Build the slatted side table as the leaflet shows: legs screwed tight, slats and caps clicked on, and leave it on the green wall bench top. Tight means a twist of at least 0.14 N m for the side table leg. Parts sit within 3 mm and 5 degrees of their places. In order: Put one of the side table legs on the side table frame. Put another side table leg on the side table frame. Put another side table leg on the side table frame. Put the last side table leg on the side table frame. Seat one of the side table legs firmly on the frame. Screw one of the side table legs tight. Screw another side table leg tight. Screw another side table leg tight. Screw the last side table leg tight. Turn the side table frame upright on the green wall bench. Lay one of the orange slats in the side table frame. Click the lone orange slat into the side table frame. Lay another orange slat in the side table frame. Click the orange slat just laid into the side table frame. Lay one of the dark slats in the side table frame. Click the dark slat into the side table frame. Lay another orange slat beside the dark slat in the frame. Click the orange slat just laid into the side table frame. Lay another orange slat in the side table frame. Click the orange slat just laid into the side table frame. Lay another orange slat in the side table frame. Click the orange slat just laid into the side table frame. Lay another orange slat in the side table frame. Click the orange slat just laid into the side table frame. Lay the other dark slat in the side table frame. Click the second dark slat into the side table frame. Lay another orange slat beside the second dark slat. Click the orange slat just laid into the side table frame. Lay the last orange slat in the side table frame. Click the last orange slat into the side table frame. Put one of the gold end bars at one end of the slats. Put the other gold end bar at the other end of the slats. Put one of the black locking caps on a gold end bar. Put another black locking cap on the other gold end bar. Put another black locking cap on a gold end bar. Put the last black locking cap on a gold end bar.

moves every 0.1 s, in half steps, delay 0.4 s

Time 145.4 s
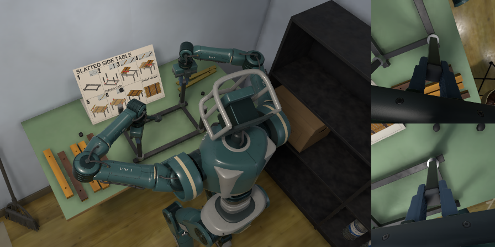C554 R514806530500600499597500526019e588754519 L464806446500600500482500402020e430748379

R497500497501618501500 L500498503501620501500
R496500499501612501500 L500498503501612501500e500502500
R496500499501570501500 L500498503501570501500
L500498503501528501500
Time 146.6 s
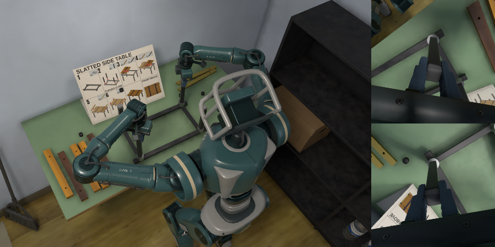C554 R514806530500600500522500402019e588752519 L464806446500600500402500522020e429751380

R501500501500452500500 L500500500501452499500
R500500500500408500500 L500500500501408499500
R499500499500384500500 L500500500500384500500e501490499
R500500500500382500500 L500500500500382500500
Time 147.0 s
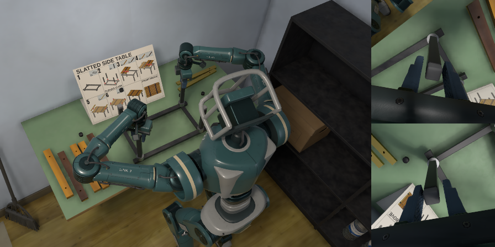C554 R514806530500600501522501403031e588751519 L465806446499600501402499522032e429750380

R500500500501382499500e500500500 L500500500500382500500
R500500500501380499500 L500500500501380499500
R499500499501380499500 L500500500501380499500e503490500
R500500500499380499500 L500500500500380500500
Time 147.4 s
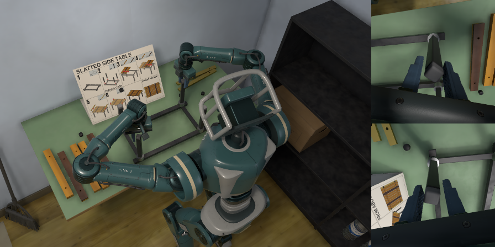C554 R514806530500600501570501428031e588753519 L465806446499600501405500468032e430750380

R500500500499382499500 L500500500500382500500
R500500500500382500500 L499500499500382500500e503492500
R500500500501380499500 L499500499501380499500
R501500501501380499500 L500500500501380499500e504488499
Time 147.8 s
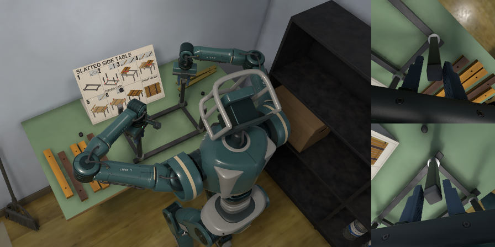C554 R514806530500600501600500505031e588754519 L465806446499600501461501408032e430748380

R499500501500380500500 L500500500501380499500
R500500500499382499500 L500500500500382500500
R500500500500380497500 L501500499500380500500e503490500
R500500500501380499500 L500500500500380500500
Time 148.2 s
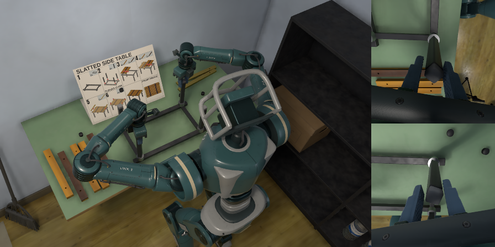C554 R514806530500600500562500579031e588755520 L464806446499600501544501410032e430747379

R500500500500382500500 L500500500500382500500
R500500500499382499500 L500500500500382500500e504488499
R500500500499382499500 L500500500500382500500
R500500500500382500500 L500500500500382500500
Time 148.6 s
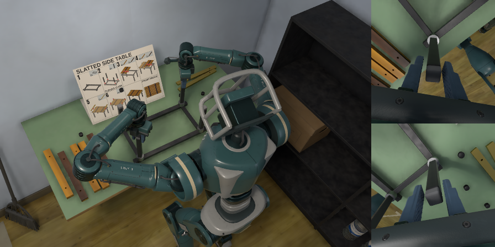C554 R514806530501600500480500598031e587757520 L464806446500600501597500475032e431745379

R500500500500380500500 L501500501501380499500e504488499
R500500500501388499500 L500500500501388499500
R500500500501428499500 L500500500500428500500
R500500500500472500500 L500500500500472500500
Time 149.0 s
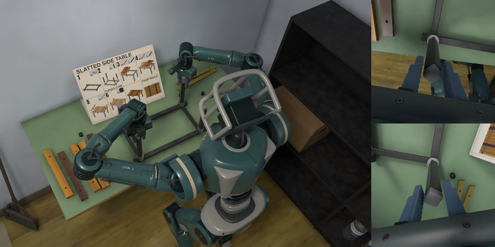C554 R514806530501600500413501550031e587758520 L464806446500600501583500556032e432742379

hold
R500500500500500500500 L500500500500500500500
hold
R500500500500500500468 L500500500500500500468
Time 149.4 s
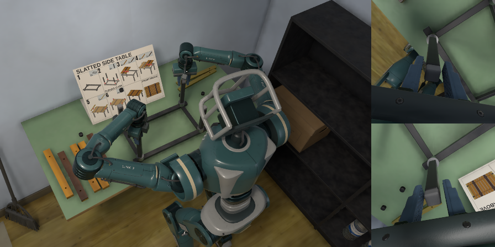C554 R514806530500600501402501479031e587759520 L465806446500600501524499597032e432741379

hold
hold
hold
R499500499500508500500 L500500503500508500500
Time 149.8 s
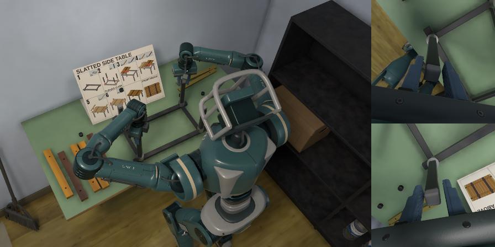C554 R514806530500600501403501477031e587759520 L465806446500600501522499598032e432741379

R499500499500548500500e499490499 L500500500500546500500
R499500499500590500500 L500500500500586500500
R499500499499614501500 L500500500500610500500e497508503
R500500500499620501500 L499500501500614500500
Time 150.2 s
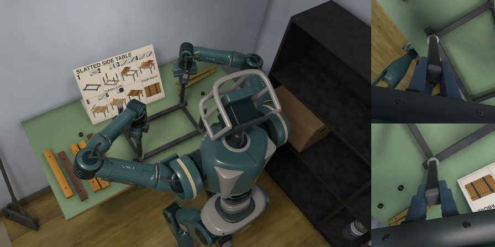C554 R514806530500600501403500477019e588759520 L465806446500600501522499598020e432741379

R500500500499620501500 L500500503501614501500
R500500497500618503500 L501500501501612501500e499508501
R500500497500618503500 L500500500501612501500
R499500499500618503500 L500500500501612501500
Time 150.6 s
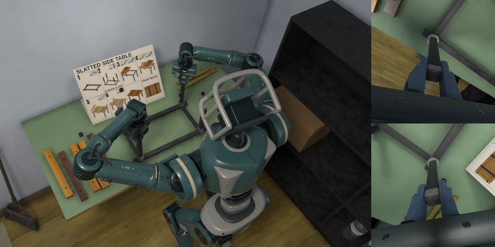C554 R514806530501600501405501530019e587757520 L465806446500600501567499575020e432742379

R499500499500620503500 L501500501501616501500e499504501
R499500499500618503500 L501500501501614501500
R499500499501620504500 L501500501501614501500
R499500499503620503500e504488499 L501500501501614501500
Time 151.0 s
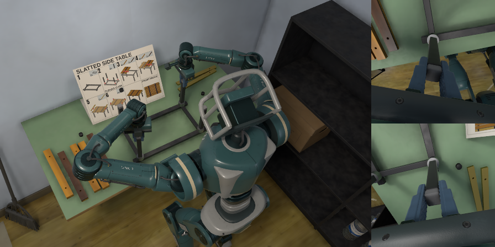C554 R514806530501600500460500592019e587757520 L464806446500600501600500503020e431744379

R500500497503618503500 L501500501501614501500
R499500496501618501500 L501500501501614501500e499504501
R497502497501620501500 L501500501501614501500
R497502497501618501500 L501500501501612501500
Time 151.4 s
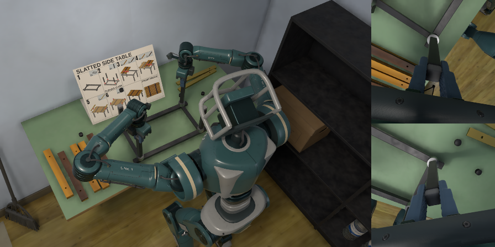C554 R514806530501600499543500590019e587756520 L464806446500600501570500429020e430746379

R497500497503620503500 L501500501501614501500e499508501
R497500497503618503500 L500500503501614501500
R497500497501620501500 L500500503501614501500
R497502497501618501500 L500500503501612501500e499506501
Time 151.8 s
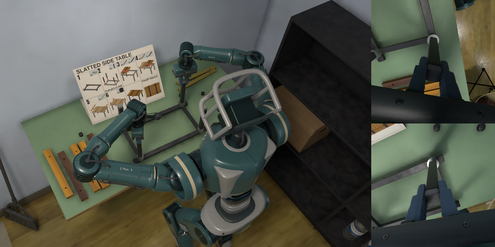C554 R514806530501600499596500526019e588754519 L464806446500600501497501400020e430748379

R497502497501618501500 L500500503501612501500
R496502499501610501500 L500500503501606501500e500500500
R496502499501572501500 L500500503501570501500
hold
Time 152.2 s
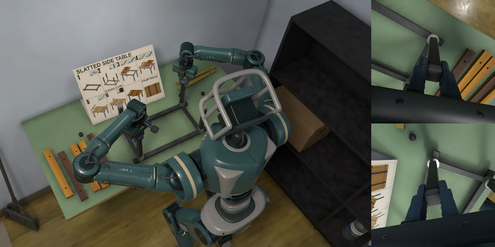C554 R514806530500600500583500444019e588753519 L464806446500600500425500434020e429750379

hold
hold
R496500499503500500512 L500500503501500501512
hold
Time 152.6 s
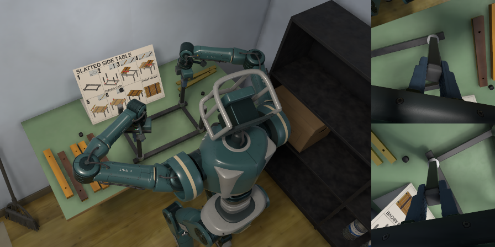C554 R514806530500600500525500403019e588752519 L464806446500600500400500497020e429750379

hold
hold
R500500500500476500500 L501500499500476500500
R500500500500434500500 L500500500501434499500
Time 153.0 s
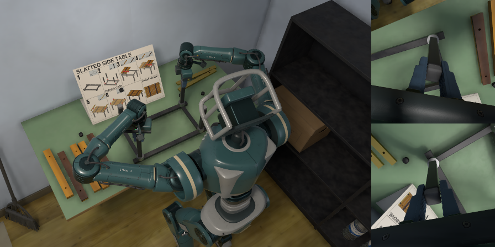C554 R514806530500600500523500403026e588752519 L464806446500600501400500500024e429750380

R500502500500404500500 L500500500501402499500
R501500501500392500500 L500500500500392500500e501490499
R500500500500390500500 L500500500500392500500
R500500500501390499500 L500500500500390500500
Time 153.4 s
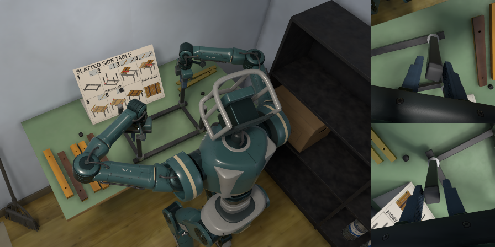C554 R514806530500600501534501406031e588752519 L465806446499600501401499488032e429750380

R500502500501390499500e500500500 L499500499501390499500e503492497
R500500500500390497500 L499500499501390499500
R500498500499416499500 L500500500500416500500
R500500500500458500500 L500500500500456500500
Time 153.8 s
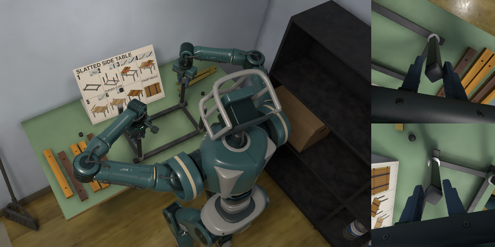C554 R514806530499600500590501456031e588754519 L465806446499600501437500422032e430749380

L500500500
R500500500500498500500
hold
hold
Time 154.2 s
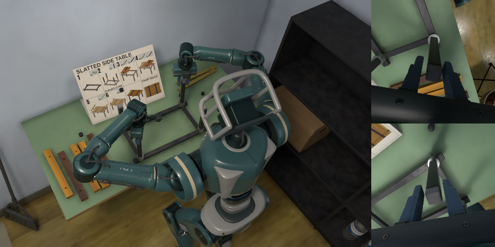C554 R514806530500600500598500521031e588754519 L464806446499600501499501400032e430748379

R500500500500500500468 L500500500499500499468
hold
L500500500500500500500
R499500499
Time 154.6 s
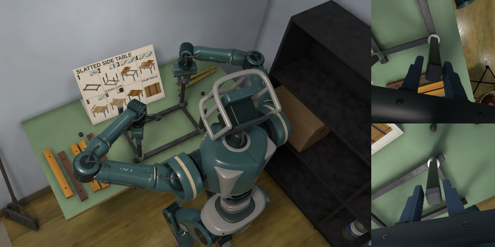C554 R514806530500600500597500524031e588754519 L464806446499600501501501400032e430748379

hold
hold
R499500499500520500500 L501500501501514501500
R499500499500552500500 L501500501500540500500
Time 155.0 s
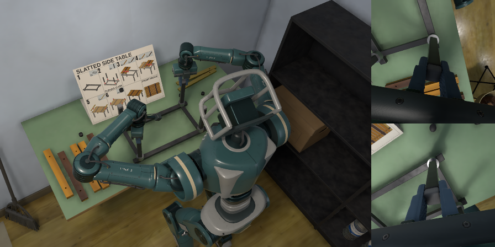C554 R514806530500600500597500524019e588754519 L464806446500600501501501400020e430748379

R499500499501576501500 L501500501500558500500
R499500499501586501500 L501500501500564500500e499500499
R499500499501586501500 L501500501500564500500
R499500499500586503500 L501500501500566500500
R499500499501580501500 L501500501500564500500
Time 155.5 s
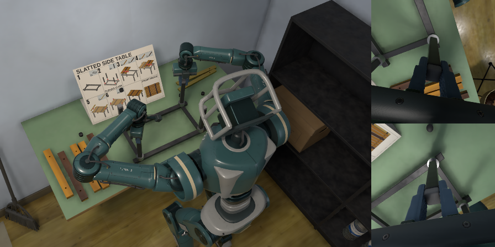C554 R514806530500600500600500508019e588754519 L464806446500600500489500401020e430748379

R499500499501568501500 L501500501500560500500
R499500499501554501500 L501500501500552500500e500498500
R499500499501540501500 L501500501500540500500
R499500499501530501500 L501500501501530501500
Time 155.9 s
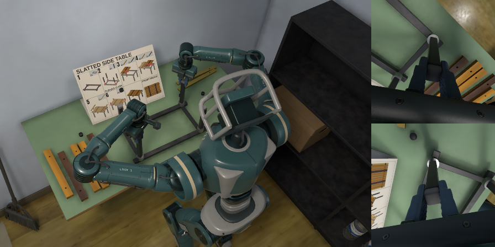C554 R514806530500600500586500449019e588753519 L464806446500600501446500416020e430749379

R499500499501522501500 L501500501500524500500
R499500499501514501500 L500500503500516500500
R499500499501508501500
hold
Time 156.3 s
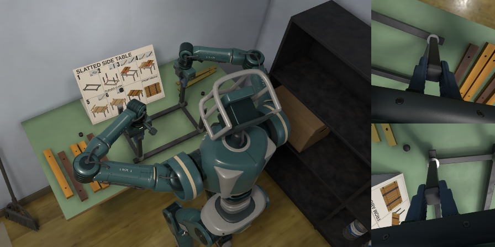C554 R514806530501600500560500420019e588753519 L464806446500600501420500439020e430749379

hold
R499500499501502501520 L501500501501502501520
hold
L500500500500502500500
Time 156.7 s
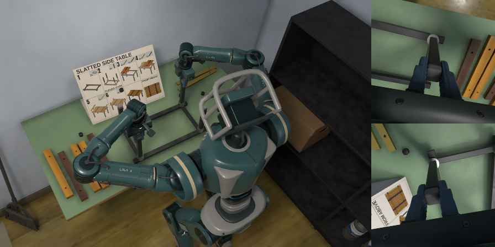C554 R514806530501600500551500414019e588753519 L464806446500600501415500448020e430750379

L500500500
hold
hold
R500496500 L500498500
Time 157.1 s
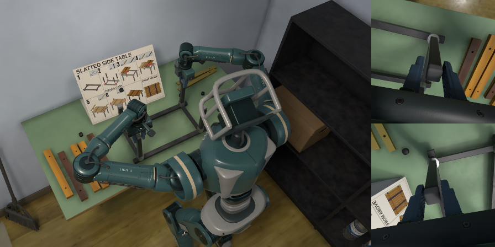C554 R514806530500600500551500414030e588753519 L464806446499600501414500448034e430750379

R500478500 L500480500
R500460500 L500460500
R501452501497494503500 L497452500501498499500
R507456504496484507500 L490458504504492493500
R524466515492458520500 L465466516508478480500
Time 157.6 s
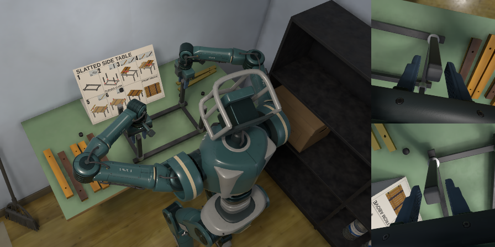C554 R514806530500600501550501414039e588752519 L464806446500600501414500449040e430750380

R540478525489432531500 L440476525514462466500
R551496533489412543500 L418496524518448450500
R550512532495406551500 L410518516519438437500e503548428
R543528528501406557500e592556497 L419542500513436429500
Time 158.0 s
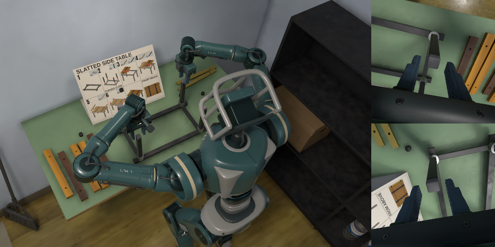C554 R514797530498600499555501416039e589749519 L464798446502600502415503447040e430748378

R539536523508408561500 L436556485506440425500
R530542521515414565500 L459570474500446422500
R524544515521420568500 L478574468494452419500
R517546511527426570500 L499574463489458420500
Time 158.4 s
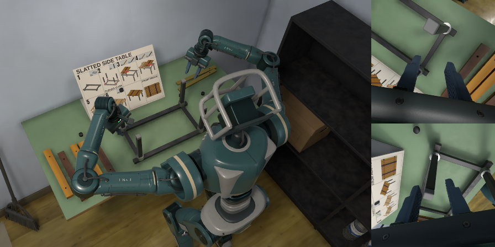C554 R524795536473595485589518458039e608757521 L448796450531593519444534424040e430755366

R513548510532432573500 L512574462486464417500
R510552507538438576500 L532574464483472417500
R506554506541442579500 L548574468482478415500
R500554503545448583500 L559558482483486425500e492534534
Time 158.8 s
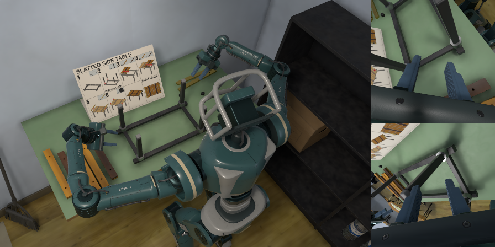C554 R530804540447579468578560518039e622770518 L439810446565564540503550413040e432765356

R494558497549454587500 L564540498485492438500e491532541
R486560492555464590500 L554518510489498459500
R477558486555472590500 L537506514494500477500
R466548478552480584500 L519500510
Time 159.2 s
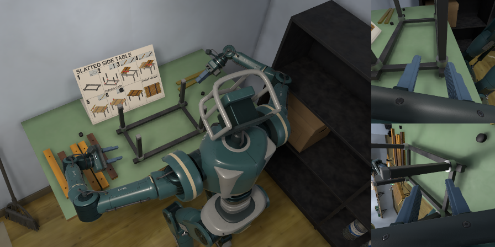C554 R533814542428554456521577560039e627784515 L444825438583524551546524414040e432772356

R457534472548488574500
R460518475535494553500 L501498501500500500500
R471504481520498531500
R483500489509500514500
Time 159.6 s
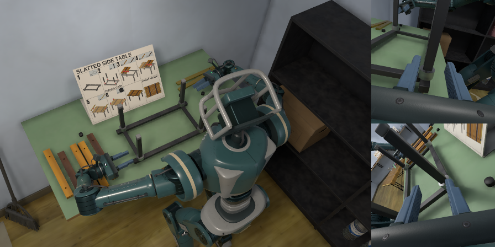C554 R530826541417522449461543581039e621800511 L455831439585501553553501415040e431777362

R493500496
hold
hold
R486502489501502499496 L510502510501502501496
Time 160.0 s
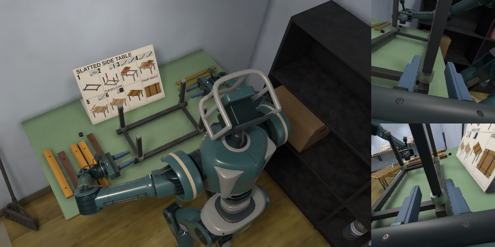C554 R523830536415501447447502585039e612811507 L456831440585500553553500415040e431777363

R470502476500504500500 L522504518
R457502470 L532504525
R456500471 L534502525
R461500477 L536500523
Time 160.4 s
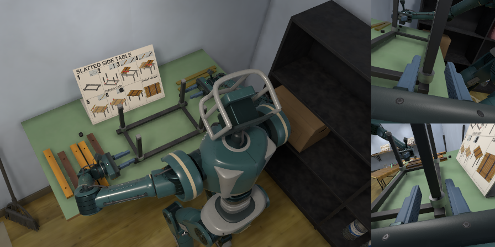C554 R522830536415500447447500585039e612811506 L456831440585500553553500415040e431777363

R474500483 L533500521
R487500493 L527500515
L519500510
L509500506
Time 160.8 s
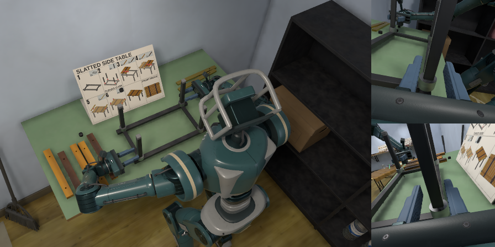C554 R514831530414500448448500586035e611813505 L462831444585500552552501415036e430779365

hold
hold
hold
R500500500500500500464 L500502500500500500464
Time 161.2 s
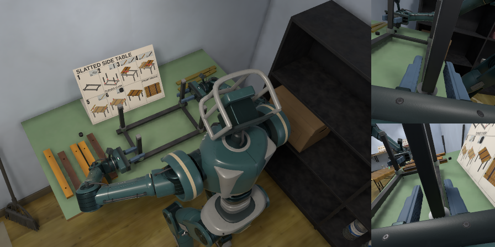C554 R510831528414500448448500586035e609814505 L467831448585500552552501415036e430779366

hold
L500500500
hold
hold
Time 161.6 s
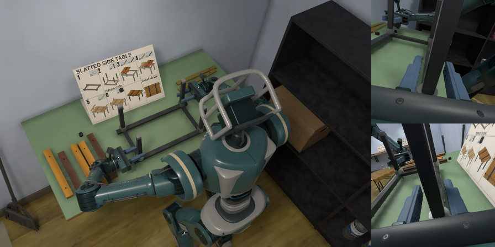C554 R510831528414500448448500586035e609814505 L468831448585500552552501415034e430779366

hold
R501490499499500499500 L500484500497500500500
R501474499493500496500 L501458499493500496500
R503466494479500488500 L501424499479500488500
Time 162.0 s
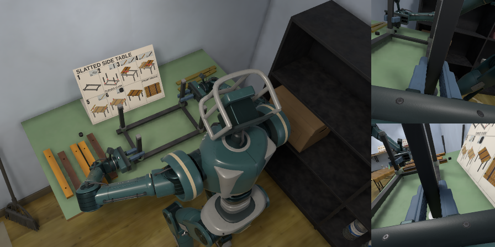C554 R510831528414500448448500586019e609814505 L468832448585500552552501415020e430779366

R507474487461500477500 L501400499461500477500e505456457
R512490481450500468500 L499394501449500470500e508458457
R514498477446500467500 L496398507446500467500e508468466
R517502471446498467500 L493404513446500467500
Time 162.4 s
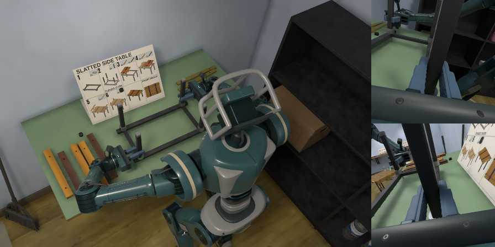C554 R511828528414500448449505586019e610814505 L468826448585500552552496415020e430778365

R521504467446498467500 L490412519444500466500
R523502464444498466500e542482499 L488420524444500466500
R526502459444498466500e545480499 L485426530444500466500
R528498457446498467500e544480498 L482434533444500466500
